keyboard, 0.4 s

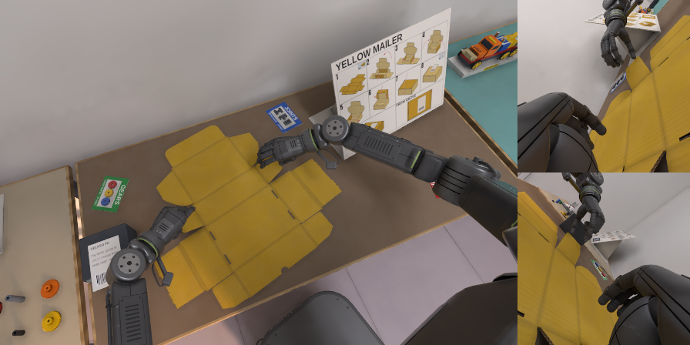R 18 723 404, -47 88 5, -86 -44 -27, 53, tips 11 5 104, 18 70 106, 3 71 105, -10 71 102, -23 72 92. L -209 727 243, 10 89 45, -53 43 -73, 35, tips 10 -6 104, 13 -70 106, 5 -36 63, -8 -33 56, -18 -32 50. Base. Camera 793, -2 89 46, 100 3 0

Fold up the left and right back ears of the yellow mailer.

R> d20 f2 w15 i3 j5 x12 thumb -1 -4 1 L> a11 r11 s7 i1 x14 thumb -1 0 1
